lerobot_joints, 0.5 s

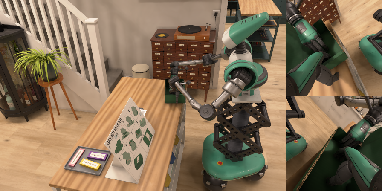R joints 56 31 -51 87 85 -80 -60, 489 -53 817, 2 1 -100, -19 98 1, 76, tips 14 2 124, 21 91 125, 4 94 125, -13 92 122, -28 92 108. L joints 45 31 -38 102 63 -94 -33, 457 104 830, -9 24 -97, -17 95 25, 34, tips 16 -31 122, 21 -79 125, 4 -80 126, -12 -80 121, -27 -76 109. Torso joints 221. Base. Camera 248 1603 1884, 25 -80 -55, -96 -26 -6
{"right_j1.pos": 56.4, "right_j2.pos": 30.5, "right_j3.pos": -51.5, "right_j4.pos": 87.0, "right_j5.pos": 85.1, "right_j6.pos": -79.5, "right_j7.pos": -60.3, "right_grip.pos": 79, "right_thumb_x.pos": 13.8, "right_thumb_y.pos": 1.7, "right_thumb_z.pos": 124.0, "right_index_x.pos": 20.8, "right_index_y.pos": 91.4, "right_index_z.pos": 125.1, "right_middle_x.pos": 4.2, "right_middle_y.pos": 93.7, "right_middle_z.pos": 124.8, "right_ring_x.pos": -13.0, "right_ring_y.pos": 92.1, "right_ring_z.pos": 121.8, "right_little_x.pos": -27.5, "right_little_y.pos": 92.2, "right_little_z.pos": 108.1, "left_j1.pos": 45.4, "left_j2.pos": 30.7, "left_j3.pos": -37.9, "left_j4.pos": 102.2, "left_j5.pos": 63.3, "left_j6.pos": -94.4, "left_j7.pos": -33.3, "left_grip.pos": 35, "left_thumb_x.pos": 15.8, "left_thumb_y.pos": -31.0, "left_thumb_z.pos": 122.1, "left_index_x.pos": 21.4, "left_index_y.pos": -79.3, "left_index_z.pos": 125.4, "left_middle_x.pos": 4.0, "left_middle_y.pos": -79.8, "left_middle_z.pos": 125.7, "left_ring_x.pos": -12.5, "left_ring_y.pos": -79.7, "left_ring_z.pos": 121.5, "left_little_x.pos": -27.3, "left_little_y.pos": -75.7, "left_little_z.pos": 109.0, "t1.pos": 221.1, "forward.pos": 0.0, "left.pos": 0.0, "turn_left.pos": 0.0}

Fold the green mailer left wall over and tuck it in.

{"right_j1.pos": 55.9, "right_j2.pos": 29.9, "right_j3.pos": -52.7, "right_j4.pos": 85.0, "right_j5.pos": 83.8, "right_j6.pos": -79.2, "right_j7.pos": -61.0, "right_grip.pos": 70, "right_thumb_x.pos": 14.9, "right_thumb_y.pos": -0.6, "right_thumb_z.pos": 124.3, "right_index_x.pos": 21.2, "right_index_y.pos": 91.8, "right_index_z.pos": 125.6, "right_middle_x.pos": 2.8, "right_middle_y.pos": 91.4, "right_middle_z.pos": 128.0, "right_ring_x.pos": -13.0, "right_ring_y.pos": 92.3, "right_ring_z.pos": 121.8, "right_little_x.pos": -28.4, "right_little_y.pos": 92.7, "right_little_z.pos": 108.0, "left_j1.pos": 45.5, "left_j2.pos": 31.0, "left_j3.pos": -37.6, "left_j4.pos": 101.7, "left_j5.pos": 63.4, "left_j6.pos": -94.8, "left_j7.pos": -33.5, "left_grip.pos": 11, "left_thumb_x.pos": 16.8, "left_thumb_y.pos": -37.1, "left_thumb_z.pos": 120.5, "left_index_x.pos": 20.8, "left_index_y.pos": -64.2, "left_index_z.pos": 123.4, "left_middle_x.pos": 4.1, "left_middle_y.pos": -70.3, "left_middle_z.pos": 123.9, "left_ring_x.pos": -12.5, "left_ring_y.pos": -75.7, "left_ring_z.pos": 121.6, "left_little_x.pos": -27.4, "left_little_y.pos": -73.0, "left_little_z.pos": 109.0, "t1.pos": 220.2, "forward.pos": 0.0, "left.pos": 0.1, "turn_left.pos": 0.0}
